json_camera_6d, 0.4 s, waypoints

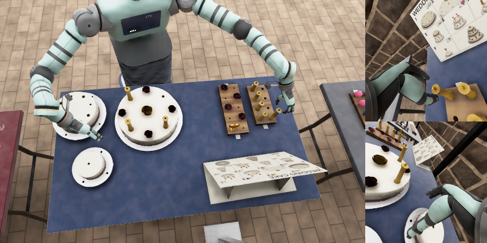R -383 44 966, 2 30 95, 85 50 -18, 81, tips 13 -10 103, 18 89 104, 3 90 105. L 471 -68 1103, -5 40 92, -60 -75 29, 40, tips 13 -13 105, 18 -65 106, 3 -66 105. Base. Camera 1117, 5 -39 -92
{"right": {"position": [-0.383, 0.044, 0.966], "rotation": [0.533, -0.812, 0.238, 0.846, 0.503, -0.177], "gripper": 0.081, "thumb": [0.013, -0.010, 0.103], "index": [0.018, 0.089, 0.104], "middle": [0.003, 0.090, 0.105]}, "left": {"position": [0.471, -0.068, 1.103], "rotation": [-0.800, 0.536, -0.270, -0.598, -0.746, 0.292], "gripper": 0.040, "thumb": [0.013, -0.013, 0.105], "index": [0.018, -0.065, 0.106], "middle": [0.003, -0.066, 0.105]}, "base": [0.000, 0.000, 0.000]}

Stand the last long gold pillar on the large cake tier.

{"right": {"position": [-0.383, 0.044, 0.966], "rotation": [0.533, -0.812, 0.239, 0.846, 0.504, -0.177], "gripper": 0.081, "thumb": [0.013, -0.010, 0.103], "index": [0.018, 0.089, 0.104], "middle": [0.003, 0.090, 0.105]}, "left": {"position": [0.470, -0.051, 1.140], "rotation": [-0.800, 0.536, -0.271, -0.599, -0.746, 0.291], "gripper": 0.027, "thumb": [0.013, -0.021, 0.105], "index": [0.018, -0.058, 0.106], "middle": [0.003, -0.059, 0.105]}, "base": [0.000, 0.000, 0.000]}
